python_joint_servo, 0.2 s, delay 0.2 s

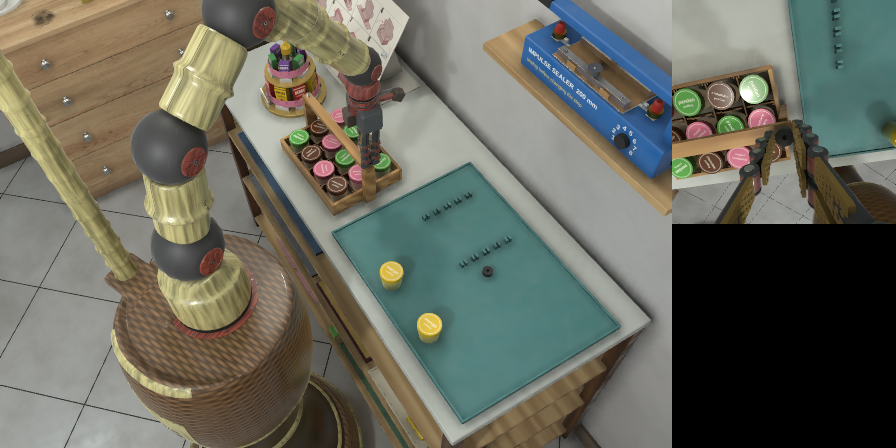R joints 2 11 35 98 1 35 -151, 543 -13 997, 0 0 -100, -51 -86 -1, 22. Torso joints 312. Base. Camera -272 -652 2199, 42 40 -82, 60 -80 -8
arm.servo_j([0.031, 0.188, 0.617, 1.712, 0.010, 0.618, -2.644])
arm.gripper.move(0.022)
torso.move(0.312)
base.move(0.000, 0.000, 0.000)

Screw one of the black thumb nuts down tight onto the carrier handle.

arm.servo_j([0.031, 0.179, 0.611, 1.714, 0.010, 0.631, -2.643])
arm.gripper.move(0.000)
